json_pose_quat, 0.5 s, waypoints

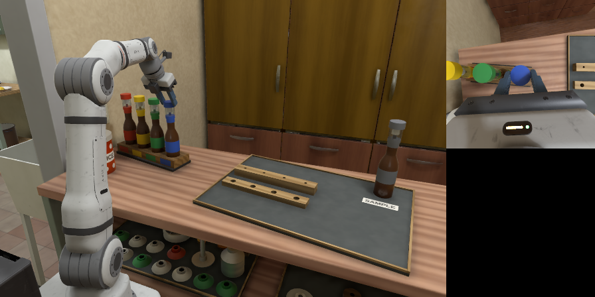R 624 135 1389, 50 -2 -86, -4 -100 -1, 42. Base. Camera -334 -500 1662, 85 37 -38, 39 -92 -1
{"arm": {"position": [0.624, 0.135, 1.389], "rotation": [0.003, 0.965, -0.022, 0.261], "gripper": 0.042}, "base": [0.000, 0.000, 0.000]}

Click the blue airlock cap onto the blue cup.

{"arm": {"position": [0.624, 0.134, 1.390], "rotation": [0.001, 0.966, -0.023, 0.259], "gripper": 0.062}}
